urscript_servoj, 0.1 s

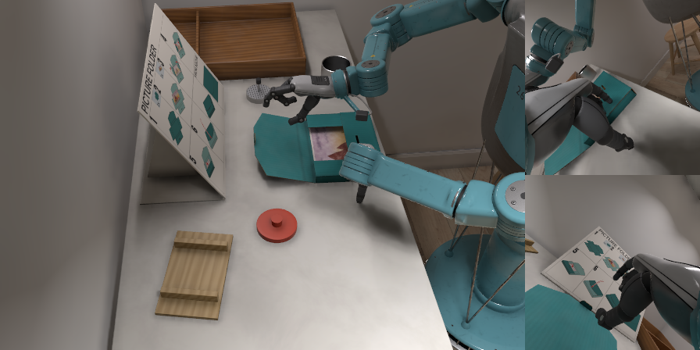R joints 51 45 -56 116 -18 -75 77, 621 -253 123, 65 -17 -74, 72 -19 67, 43, tips 13 7 120, 15 86 119, 6 43 74. L joints 80 5 -80 59 112 -69 -74, 488 -77 29, -7 -14 -99, 44 88 -16, 55, tips 15 0 125, 15 -95 125, 6 -44 74. Torso joints 238. Base. Camera 955 696 931, -21 -68 -71, -95 31 -2
servoj([0.8887, 0.7801, -0.9778, 2.0159, -0.3192, -1.3097, 1.3510]) # right
rq_move(141) # right
set_thumb([0.013, 0.007, 0.120]) # right
set_index([0.015, 0.086, 0.119]) # right
set_middle([0.006, 0.043, 0.074]) # right
servoj([1.3985, 0.0929, -1.3922, 1.0321, 1.9573, -1.1974, -1.2938]) # left
rq_move(110) # left
set_thumb([0.015, 0.000, 0.125]) # left
set_index([0.015, -0.095, 0.125]) # left
set_middle([0.006, -0.044, 0.074]) # left
set_torso([0.238])
set_base([0.000, 0.000, 0.0000])

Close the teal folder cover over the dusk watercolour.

servoj([0.8895, 0.7800, -0.9776, 2.0146, -0.3182, -1.3089, 1.3504]) # right
rq_move(142) # right
set_thumb([0.015, 0.008, 0.118]) # right
set_index([0.015, 0.086, 0.120]) # right
servoj([1.4002, 0.0862, -1.4053, 1.0301, 1.9436, -1.1961, -1.2870]) # left
rq_move(115) # left
set_thumb([0.015, 0.001, 0.124]) # left
set_index([0.015, -0.091, 0.126]) # left
